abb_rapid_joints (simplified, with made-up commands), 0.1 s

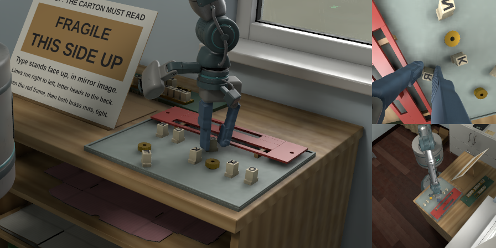R joints 19 58 98 0 24 -90, 554 -185 30, -1 0 -100, -94 34 1, 25. Torso joints 349. Base. Camera -241 -1151 576, 56 74 -37, 81 -58 6
MoveAbsJ [19.4,58.0,98.0,-0.1,24.2,-89.6], v10, fine, tool0;
g_MoveTo 25.0;
Set_torso [348.7];
Set_base [0.0,0.0,0.0];

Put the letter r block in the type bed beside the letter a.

MoveAbsJ [19.5,58.0,98.1,0.0,23.8,-89.7], v10, fine, tool0;
